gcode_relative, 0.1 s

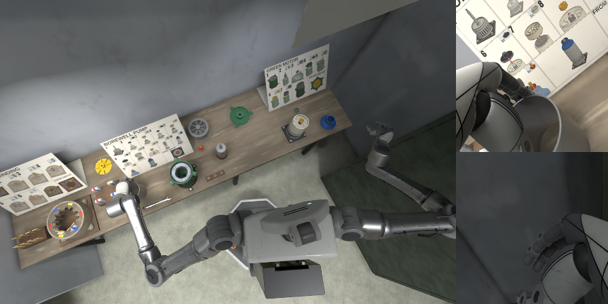R 515 -555 292, 76 12 -64, 15 -99 0, 34, tips 14 26 134, 26 76 136, 7 76 136, -11 43 71. L 301 729 110, 0 -1 -100, -97 -25 0, 96, tips 9 7 134, 25 -106 137, 6 -103 136, -12 -102 131. Base. Camera 97 202 1436, 28 -1 -96, -7 -100 -1

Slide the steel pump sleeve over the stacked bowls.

T2 G91 G1 X6.7 Y-10.0 Z14.3 A0.0 B0.0 C0.0 S80.6
T2 M100 (thumb) 0.8 -0.9 -0.3
T2 M100 (index) -0.4 -1.0 -0.4
